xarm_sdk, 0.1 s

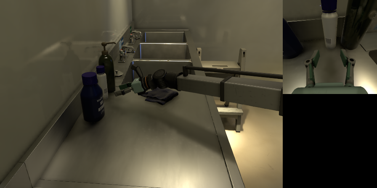R 923 -504 953, 93 -12 -34, -13 -99 0, 63. Base. Camera 690 551 1465, 10 -89 -45, -99 -10 -2
arm.set_servo_cartesian([922.8, -504.2, 952.9, -179.6, -70.2, -7.9])
arm.set_gripper_position(558)
base.move(0.0, 0.0, 0.0)

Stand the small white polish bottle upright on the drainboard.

arm.set_servo_cartesian([927.7, -505.2, 950.9, -179.8, -70.1, -7.6])
base.move(0.0, -0.2, 0.0)
